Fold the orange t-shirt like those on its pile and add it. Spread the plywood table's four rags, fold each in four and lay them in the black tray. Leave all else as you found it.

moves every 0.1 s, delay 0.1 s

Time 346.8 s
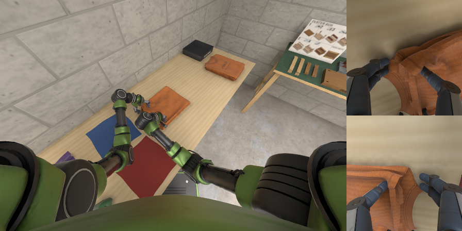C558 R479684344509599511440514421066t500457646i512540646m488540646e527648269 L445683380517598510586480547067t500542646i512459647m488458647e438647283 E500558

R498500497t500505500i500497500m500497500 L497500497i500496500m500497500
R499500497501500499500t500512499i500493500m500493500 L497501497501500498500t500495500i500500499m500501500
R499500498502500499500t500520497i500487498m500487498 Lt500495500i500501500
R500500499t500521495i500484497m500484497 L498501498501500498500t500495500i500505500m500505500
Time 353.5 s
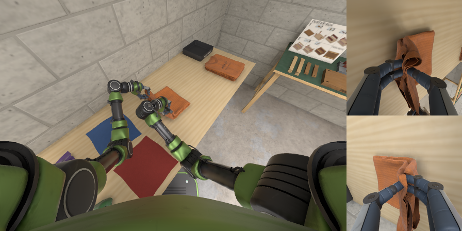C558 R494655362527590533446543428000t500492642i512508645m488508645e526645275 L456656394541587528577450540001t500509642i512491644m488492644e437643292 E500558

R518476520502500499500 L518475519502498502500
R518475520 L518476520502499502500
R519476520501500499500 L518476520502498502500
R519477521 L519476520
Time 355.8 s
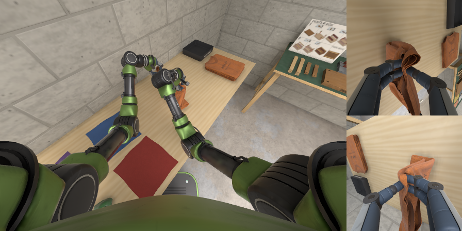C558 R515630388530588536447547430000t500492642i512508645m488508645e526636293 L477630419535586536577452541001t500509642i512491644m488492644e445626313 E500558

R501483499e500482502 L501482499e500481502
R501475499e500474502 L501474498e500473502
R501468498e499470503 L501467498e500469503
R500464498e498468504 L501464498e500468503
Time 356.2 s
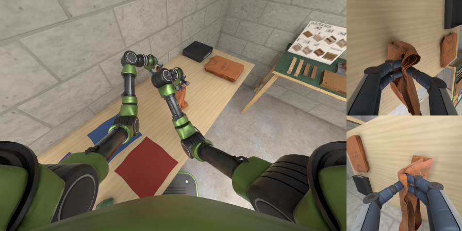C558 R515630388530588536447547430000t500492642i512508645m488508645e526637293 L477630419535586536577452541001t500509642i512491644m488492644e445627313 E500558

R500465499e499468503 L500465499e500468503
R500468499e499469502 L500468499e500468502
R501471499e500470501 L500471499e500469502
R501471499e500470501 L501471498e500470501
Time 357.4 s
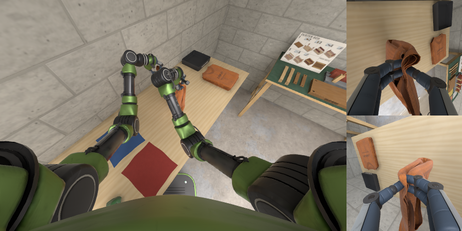C558 R515629388530588536447547430000t500492642i512508645m488508645e526637293 L477629419535586536577452541001t500509642i512491644m488492644e445627313 E500558

hold
hold
L500498500
hold
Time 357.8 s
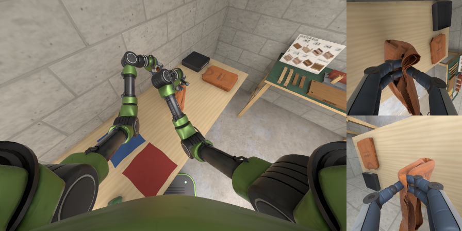C558 R515631388530588536447547430000t500492642i512508645m488508645e526636293 L477631419535587536577452541001t500509642i512491644m488492644e445626313 E500558

hold
hold
L501498498
hold
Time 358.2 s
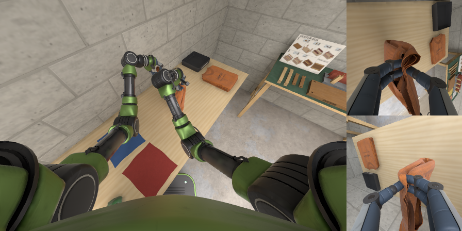C558 R515630388530588536447547430000t500492642i512508645m488508645e526636293 L477631419535586536577452541001t500509642i512491644m488492644e445626313 E500558

hold
hold
hold
hold
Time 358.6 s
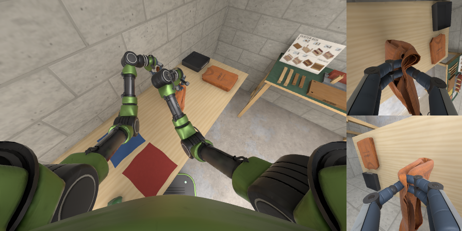C558 R515630388530588536447547430000t500492642i512508645m488508645e526636293 L477631419535586536577452541001t500509642i512491644m488492644e445626313 E500558

hold
hold
hold
hold
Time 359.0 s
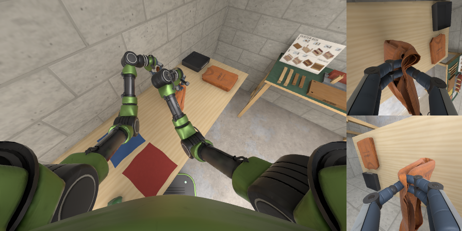C558 R515630388530588536447547430000t500492642i512508645m488508645e526636293 L477630419535586536577452541001t500509642i512491644m488492644e445626313 E500558

hold
hold
hold
hold
hold
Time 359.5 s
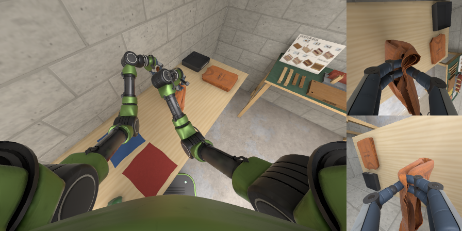C558 R515630388530588536447547430000t500492642i512508645m488508645e526636293 L477631419535586536577452541001t500509642i512491644m488492644e445626313 E500558

hold
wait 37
R503498496500499500500 L501498494500499500500
R506498493500497501500 L501498488500497501500
R509498489500494501500 L502497480499495501500
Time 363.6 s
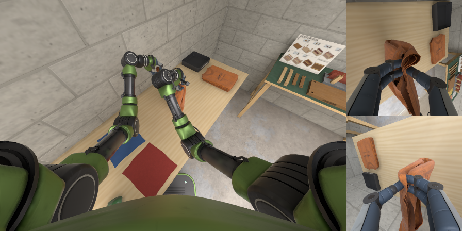C558 R515630387530588536447547429000t500492642i512508645m488508645e527637292 L477630418535587536577452542001t500509642i512491644m488492644e445627312 E500558

R512497486500493501500 L503497473499493502500
R514497484499491501500 L503496469499491502500
R515496484499491501500 L504496467500491502500
R514497485499491501500 L504496467500491502500
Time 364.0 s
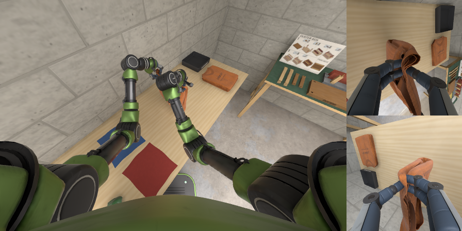C558 R518630384526589538452546425000t500492642i512508645m488508645e529639289 L478630411531587538574453548001t500509642i512491644m488492644e446631307 E500558

R513497485500491501500 L504497468499491502500
R513498485500491501500 L504497468499491502500
R513497485500491501500 L504497468499491502500
R513497485499491501500 L504497467499491502500
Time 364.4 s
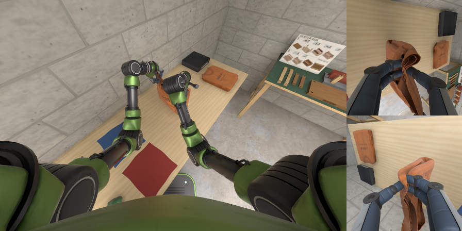C558 R522629380521589540459545421000t500493642i512508645m488508645e534643286 L478629402525588540570455555001t500509642i512490645m488492644e448637300 E500558

R512497485499491501500 L504496467499491502500
R512497485499491501500 L505497467499491502500
R512497486500491501500 L505497468499491502500
R511497486500491501500 L505497468499492502500
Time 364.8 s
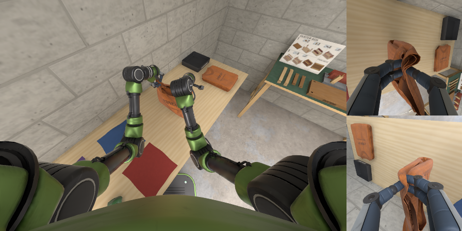C558 R525628375516590541467544416000t500493642i512508645m488508645e537646282 L479628392519589541565457562001t500509642i512490645m488492644e450642293 E500558

R511497486500491501500 L505497468499492502500
R510497486500491501500 L506497467499492502500
R510497486500491501500 L506496467500491502500
R510497487499491501500 L506497468500491502500
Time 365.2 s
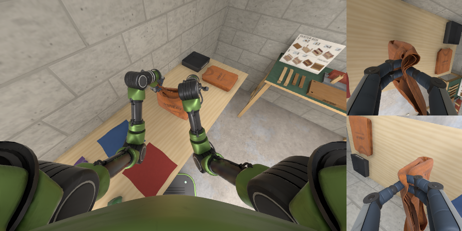C558 R528628372511590542475544414000t500493642i512508645m488508645e541648279 L481628382513590542561459568001t500509642i512490645m488492644e452645287 E500558

R509496487499491501500 L506497468500491502500
R508496487499491501500 L507497468499491502500
R508497487500491501500 L507497468499491503500
R508497486500492501500 L507497468499492502500
